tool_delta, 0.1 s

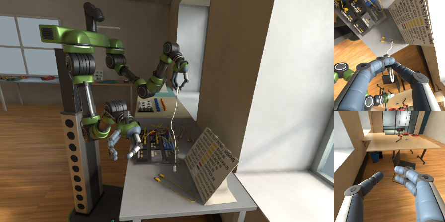R -129 312 466, 2 35 -94, -99 -9 -6, 24, tips 0 -21 145, 12 20 146, -12 20 147. L 79 178 960, -3 97 -22, 86 -9 -50, 0, tips 0 10 144, 12 2 140, -12 -14 146. Base. Camera 738, 2 32 95, 100 -5 0

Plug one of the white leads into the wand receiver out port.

R500500500 L500500500t500483492i500504497m500530483 B511559463
